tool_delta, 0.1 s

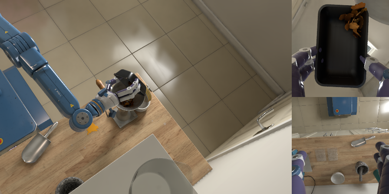R -509 874 273, -2 100 3, 80 0 60, 126, tips 0 -75 146, 12 74 147, -12 74 147. L 79 986 456, 68 12 73, -65 57 51, 72, tips 0 47 145, 12 -43 146, -12 -41 147. Camera 1370, 14 92 37, 99 -15 0

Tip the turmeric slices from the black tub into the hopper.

R500500500500500500500 L504499490507489503486t500489499i500510499m500510499
